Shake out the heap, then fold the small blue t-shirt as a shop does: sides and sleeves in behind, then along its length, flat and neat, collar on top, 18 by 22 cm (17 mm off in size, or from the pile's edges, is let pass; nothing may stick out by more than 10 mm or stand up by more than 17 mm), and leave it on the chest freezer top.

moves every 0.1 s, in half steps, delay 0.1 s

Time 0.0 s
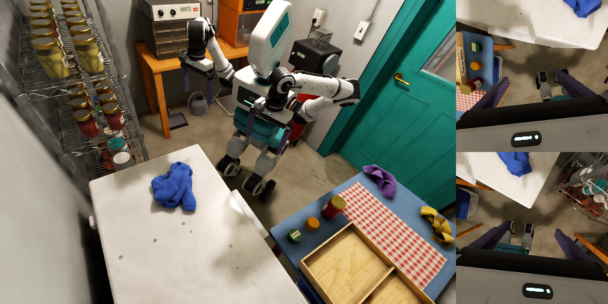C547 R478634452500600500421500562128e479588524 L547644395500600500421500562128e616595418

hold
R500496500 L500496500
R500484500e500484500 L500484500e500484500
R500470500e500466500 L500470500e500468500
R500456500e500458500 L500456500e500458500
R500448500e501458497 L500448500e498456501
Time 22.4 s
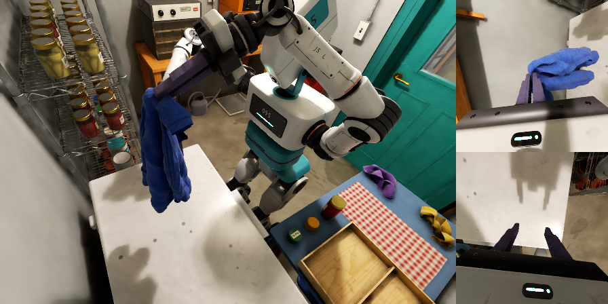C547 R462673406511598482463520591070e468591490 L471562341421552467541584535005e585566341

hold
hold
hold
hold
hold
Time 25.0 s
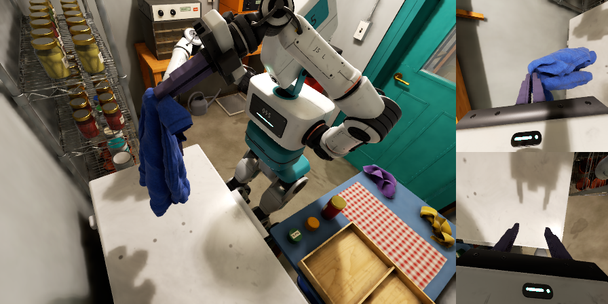C547 R462673406511598482463520591070e468591490 L471562341421552467541584535005e585566341

R498480486493496513497 L487504498
R497470478490494520500 L482508497
R496464474485492526500 L478510497
R496460474484492528500 L475510495
R496460474484492528496 L475510495
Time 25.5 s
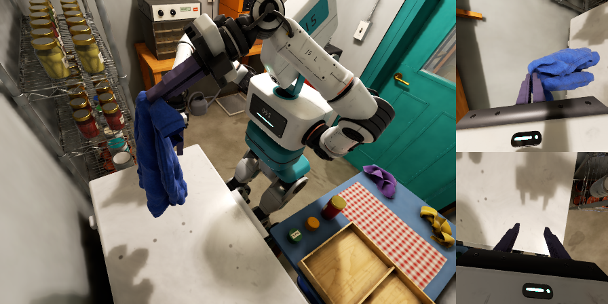C547 R461666401496596474455522586067e470587492 L467564340421552467541584535005e582567341

R493460473486492530500 L475510495
R493462473486492530500 L477510495
R496462474484492528500 L477512495
R496462474484492528496 L476510497
R496462474486492528500 L476510497499500503500
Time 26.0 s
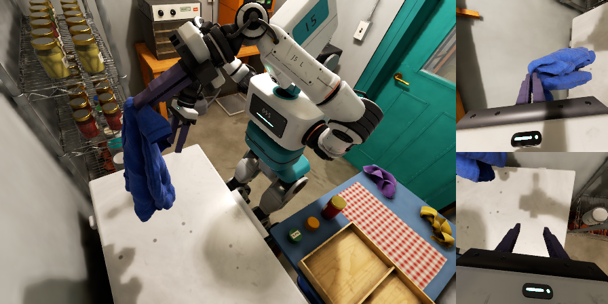C547 R460655393473587459443520580059e475580494 L460568338421552467541584535005e577568342

R496462474486492528500e508490504 L478510497
R496462474484492528500e506494505 L477510495
R496462474484492528496e507492502 L476510497
R496462474486492530500e500500500 L476512497
R496462474484492530500e491510499 L477510495
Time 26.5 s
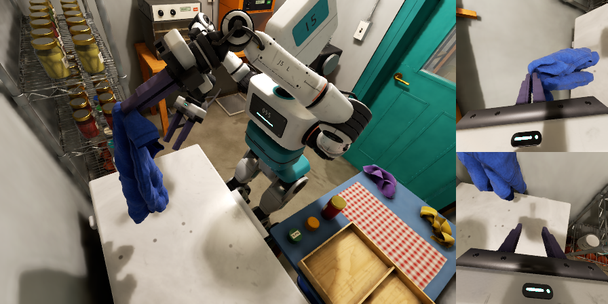C547 R459645386455570445432514572055e478577495 L454571337421552467540585535005e572570343

R494462475484492528500e492508496 L475510495
R493460473484492528496e496502493 L476510497
R495462472486492528500e496502489 L475512495
R495462472486492528500 L477510495
R497468478486494523500 L480510496
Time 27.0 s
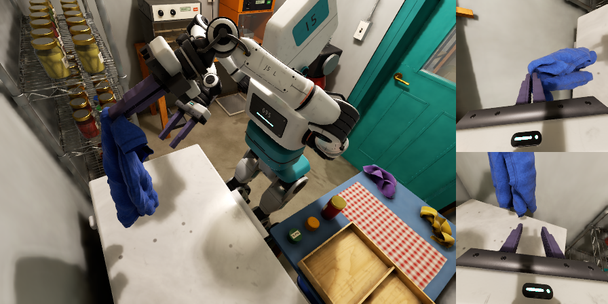C547 R457634379444548432425504566051e477578494 L447574336421552467540584535005e567572344

R497476484491496518500 L484506497
R499486492
R499494498499500503500
R500498500
hold
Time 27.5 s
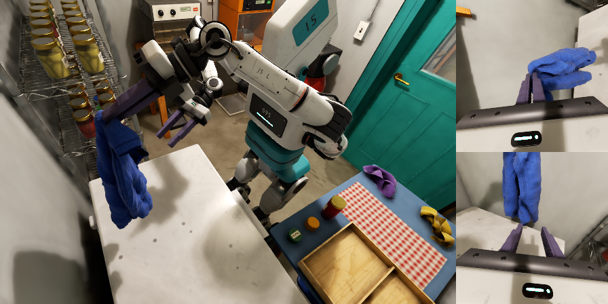C547 R457630376441538429423500564051e476579492 L444575335421551467540585535005e564573345

hold
hold
hold
hold
hold
